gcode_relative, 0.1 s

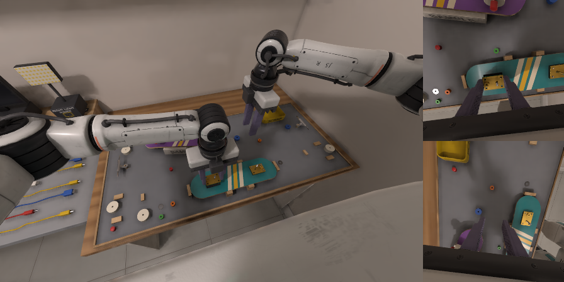R 470 -259 946, 0 0 -100, -100 1 0, 42. L 352 -84 871, 0 0 -100, 0 -100 0, 49. Base. Camera 142 -21 1348, 59 -17 -79, -28 -96 0

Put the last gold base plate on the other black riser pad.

T2 G91 G1 X0.4 Y-0.1 Z-4.0 A0.0 B0.0 C0.0 S39.3
